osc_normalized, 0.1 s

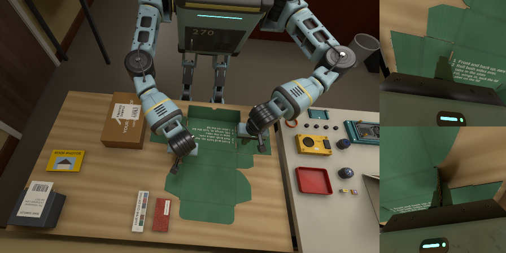R 592 -109 25, -26 2 -97, -6 -100 -1, 2. L 541 151 46, -1 0 -100, -5 -100 0, 0. Base. Camera 893 -110 805, -48 3 -88, -4 100 5

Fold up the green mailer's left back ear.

[0.000, 0.000, 0.000, 0.000, 0.000, 0.000, 0.97, 0.111, 0.115, -0.016, 0.000, 0.000, 0.000, 0.97, 0.000, 0.000, 0.000]
